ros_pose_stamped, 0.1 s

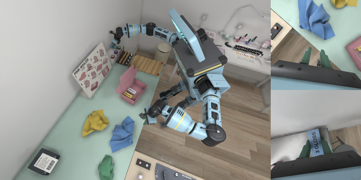R 642 -588 78, 31 -19 -93, -51 -86 0, 33. L 509 343 156, 27 -1 -96, -3 -100 0, 30. Base. Camera 701 658 1037, -16 -54 -82, -98 18 8
right_pose: {position: {x: 0.6416, y: -0.5880, z: 0.0780}, orientation: {x: 0.948, y: -0.260, z: 0.178, w: 0.051}}
right_gripper: {position: 0.0333}
left_pose: {position: {x: 0.5087, y: 0.3429, z: 0.1562}, orientation: {x: 0.990, y: -0.013, z: 0.137, w: 0.002}}
left_gripper: {position: 0.0301}
base: {forward: 0.0000, left: 0.0000, turn_left: 0.000}

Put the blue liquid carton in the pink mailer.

right_pose: {position: {x: 0.6389, y: -0.5822, z: 0.1190}, orientation: {x: 0.948, y: -0.260, z: 0.178, w: 0.051}}
right_gripper: {position: 0.0283}
left_pose: {position: {x: 0.5086, y: 0.3429, z: 0.1563}, orientation: {x: 0.990, y: -0.013, z: 0.137, w: 0.002}}
base: {forward: 0.0000, left: -0.0001, turn_left: 0.000}
